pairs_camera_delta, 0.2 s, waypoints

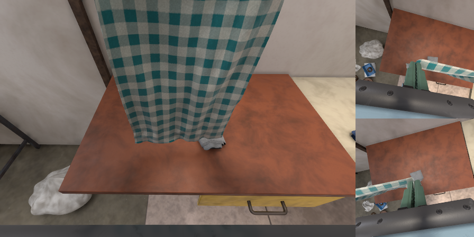R 141 -226 165, -1 24 97, 100 0 0, 4. L -107 -231 161, 0 25 97, 100 1 -1, 1. Base. Head 0 50. Camera 1343, 0 -64 -77

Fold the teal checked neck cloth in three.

R: position x=+2 y=+1 z=+2 rotation rx=+0.0 ry=+0.4 rz=+0.3 grip=+2 | L: position x=-1 y=+0 z=+1 rotation rx=+0.0 ry=-0.2 rz=+0.2 grip=-1 | base forward=-10 left=-27 turn_left=+0.0
